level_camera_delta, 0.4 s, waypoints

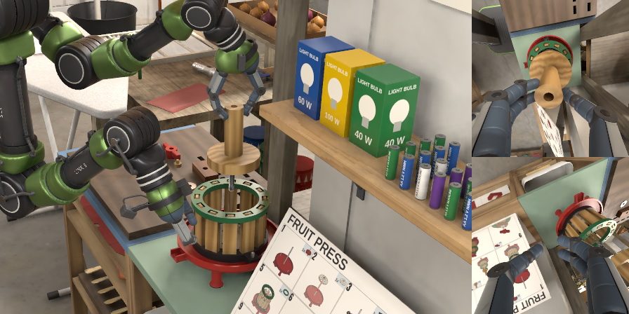R -66 742 1138, 33 85 41, -30 -31 90, 22, tips 0 -20 145, 12 19 147, -12 19 146. L 17 599 1378, 0 100 0, 97 0 25, 30, tips 0 23 144, 12 -24 146, -12 -24 146. Base. Camera 1773, 1 46 89, 100 -3 0

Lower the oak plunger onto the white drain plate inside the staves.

R500500500500500500499t500500500i500500500m500500500 L500638500498500502485t500479492i500520493m500521492 B500500500
